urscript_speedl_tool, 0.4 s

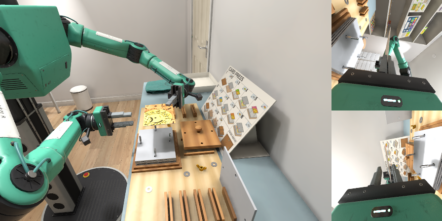R -166 359 554, 100 0 5, 0 100 0, 30. L -13 360 647, -46 0 -89, 0 -100 0, 1. Base. Camera 1360, -4 51 86, 100 7 0

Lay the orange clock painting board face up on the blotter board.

speedl(in_tool([-0.002, 0.002, 0.081, 0.00, 0.00, 0.00]), a=5) # right
rq_move(186) # right
speedl(in_tool([0.000, 0.000, 0.000, 0.00, 0.00, 0.00]), a=5) # left
rq_move(255) # left
set_base([0.000, 0.000, 0.000])
